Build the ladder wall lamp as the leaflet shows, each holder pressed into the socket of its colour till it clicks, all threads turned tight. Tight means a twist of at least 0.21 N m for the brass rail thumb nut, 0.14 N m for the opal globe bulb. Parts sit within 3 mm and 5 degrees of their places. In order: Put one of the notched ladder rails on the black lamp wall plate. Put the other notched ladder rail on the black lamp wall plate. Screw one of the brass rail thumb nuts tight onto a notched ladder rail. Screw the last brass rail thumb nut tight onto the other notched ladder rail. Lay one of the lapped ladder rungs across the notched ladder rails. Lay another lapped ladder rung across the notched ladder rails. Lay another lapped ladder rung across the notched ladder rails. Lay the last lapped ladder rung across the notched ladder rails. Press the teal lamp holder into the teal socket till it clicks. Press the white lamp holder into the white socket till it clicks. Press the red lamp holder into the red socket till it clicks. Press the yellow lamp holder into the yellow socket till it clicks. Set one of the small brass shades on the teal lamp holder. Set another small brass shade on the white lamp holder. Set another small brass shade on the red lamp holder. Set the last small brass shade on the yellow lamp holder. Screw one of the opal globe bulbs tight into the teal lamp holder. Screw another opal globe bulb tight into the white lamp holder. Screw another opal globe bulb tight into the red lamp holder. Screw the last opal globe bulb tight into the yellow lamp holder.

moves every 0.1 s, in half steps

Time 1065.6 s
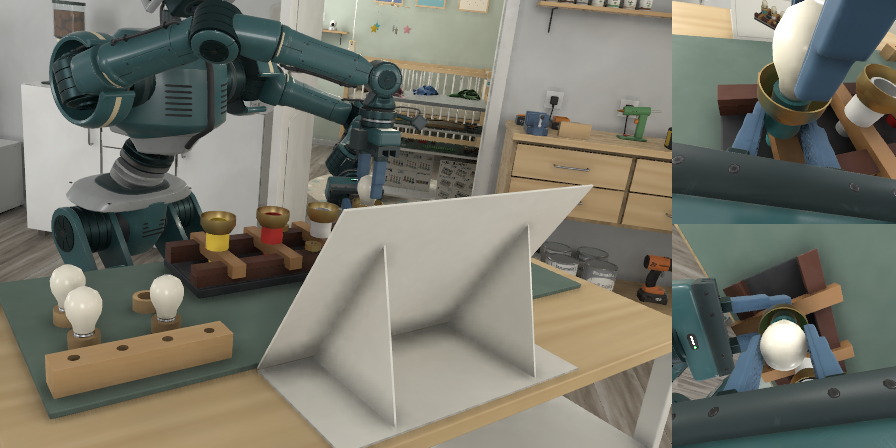C517 R524576546501600499544499410043e450507531 L523592545523539411403500475037e523557666

hold
hold
R499500498500500500510
hold
hold
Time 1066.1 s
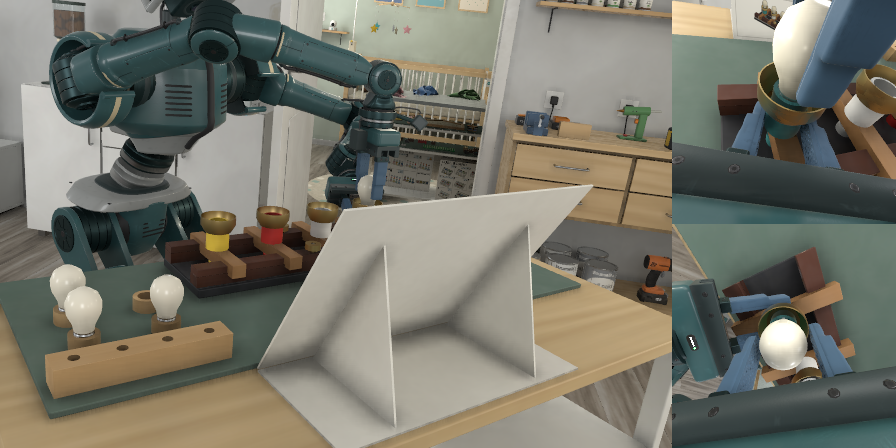C517 R523576546501600499543499410053e450507531 L523592545523539411403500475037e523557666

hold
R500500500500492500500
R500500500500456500500
R500500500500416500500
R501500502500400500500
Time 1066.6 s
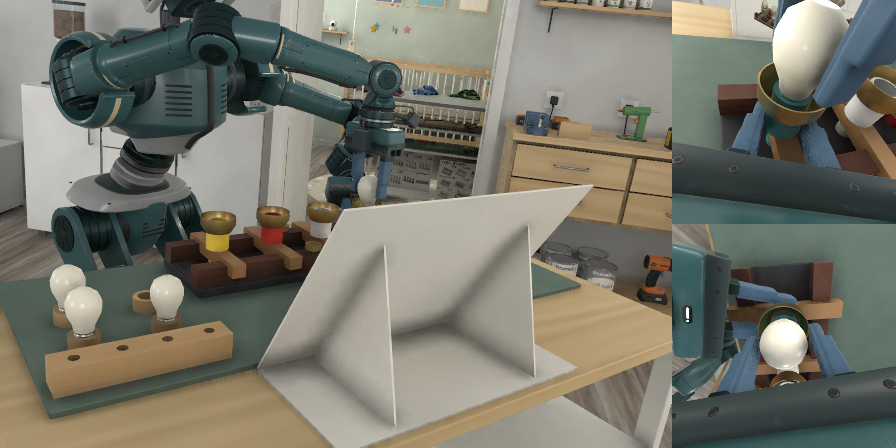C517 R523576546501600500576499435053e450508530 L523592545523539411403500475037e523557666

R501500502500396500500
R500500500500396500500e501506494
R500500497500396500500
R500502500500396500500
R500502500500396500500
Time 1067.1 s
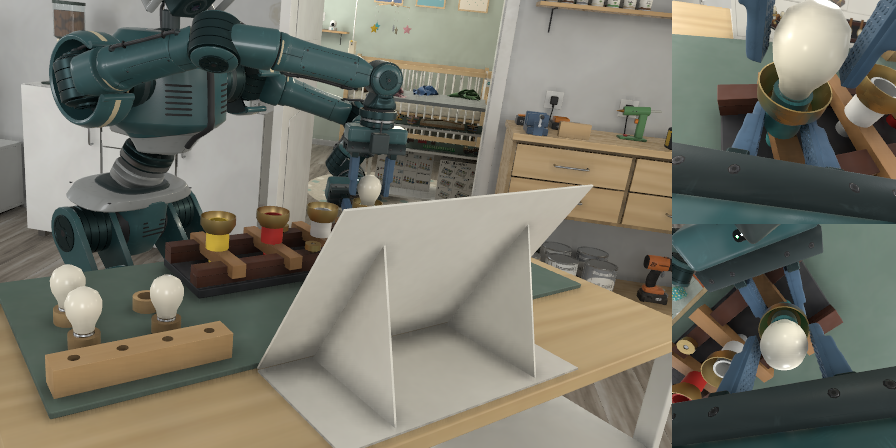C517 R523576546500600500596500527053e451511528 L523592545523539411403500475037e523557666

R500500500500396500500
R500500500500396500500
R500500500500396500500
R500500500500394500500
R500500500500396500500
